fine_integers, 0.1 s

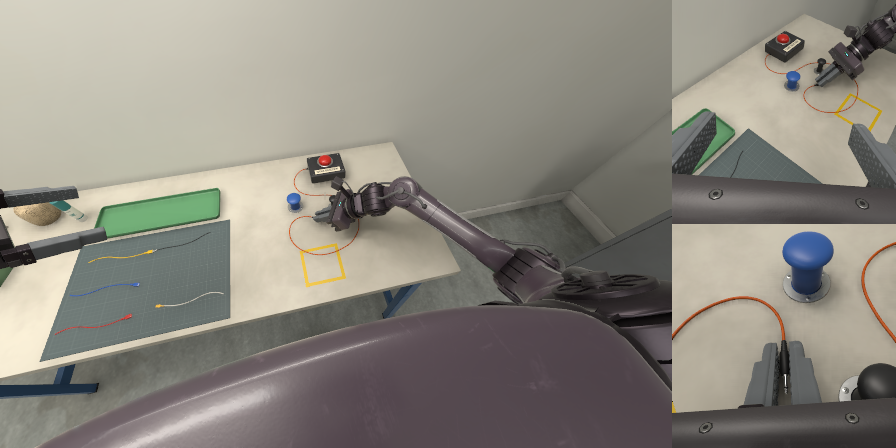R 540 -84 17, 40 66 -64, 85 -52 -1, 9. L 443 308 321, 46 -73 -50, -85 -53 0, 110. Camera 121 -18 638, 51 -15 -84, -27 -96 0
53982,-8368,1729,-21991,-12276,-10240,852,44334,30783,32137,20702,-11504,11932,11000

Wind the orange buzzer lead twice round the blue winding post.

53995,-8391,1723,-21993,-12271,-10245,40,44330,30778,32134,20703,-11502,11928,11000
